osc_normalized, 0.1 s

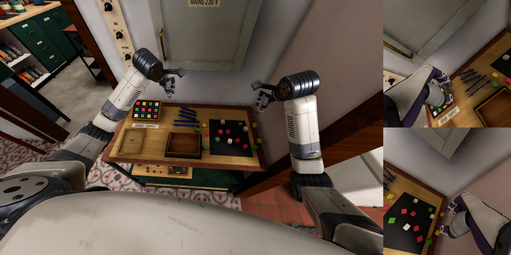R 592 -204 322, 0 0 -100, 100 0 0, 21, tips 15 22 124, 16 72 125, 6 44 74, -10 40 66, -21 39 59. L 592 214 336, 0 0 -100, -100 0 0, 15, tips 15 -31 124, 24 -61 126, 6 -61 126, -10 -40 66, -21 -39 60. Base. Camera 123 15 747, 57 11 -81, 20 -98 0

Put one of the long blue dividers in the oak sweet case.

[0.000, 0.000, 0.000, 0.000, 0.000, 0.000, 0.56, 0.000, 0.000, 0.000, 0.000, 0.000, 0.000, 0.000, 0.000, 0.000, 0.000, 0.000, 0.000, 0.000, 0.000, 0.000, 0.000, 0.000, 0.000, 0.000, 0.000, 0.000, 0.79, 0.000, 0.021, 0.005, 0.000, -0.017, 0.006, 0.000, -0.017, 0.006, 0.000, 0.000, 0.000, 0.000, 0.006, 0.006, -0.018, 0.130, -0.056]
